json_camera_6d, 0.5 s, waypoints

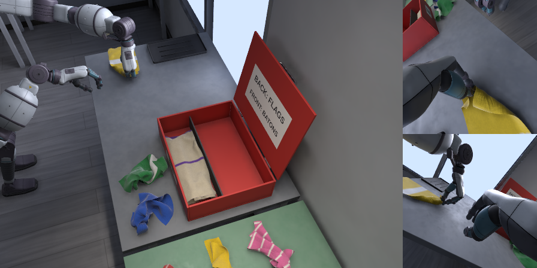R -503 -222 1638, 41 46 79, 85 -50 -15, 24, tips 21 36 153, 30 80 155, 6 80 155. L -372 -311 1814, -10 37 92, -30 -90 32, 0, tips 20 -50 154, 31 -64 155, 6 -62 155. Base. Camera 1254, 0 -63 -78
{"right": {"position": [-0.503, -0.222, 1.638], "rotation": [-0.331, -0.735, 0.593, 0.852, -0.503, -0.148], "gripper": 0.024, "thumb": [0.021, 0.036, 0.153], "index": [0.030, 0.080, 0.155], "middle": [0.006, 0.080, 0.155]}, "left": {"position": [-0.372, -0.311, 1.814], "rotation": [-0.948, 0.246, -0.204, -0.302, -0.897, 0.323], "gripper": 0.000, "thumb": [0.020, -0.050, 0.154], "index": [0.031, -0.064, 0.155], "middle": [0.006, -0.062, 0.155]}, "base": [0.000, 0.000, 0.000]}

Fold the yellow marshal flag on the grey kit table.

{"right": {"position": [-0.503, -0.223, 1.639], "rotation": [-0.330, -0.735, 0.592, 0.854, -0.500, -0.144], "gripper": 0.024, "thumb": [0.022, 0.036, 0.153], "index": [0.030, 0.080, 0.155], "middle": [0.006, 0.080, 0.155]}, "left": {"position": [-0.366, -0.292, 1.806], "rotation": [-0.948, 0.246, -0.203, -0.301, -0.899, 0.318], "gripper": 0.000, "thumb": [0.022, -0.064, 0.150], "index": [0.029, -0.053, 0.151], "middle": [0.006, -0.057, 0.153]}, "base": [-0.001, 0.000, 0.000]}
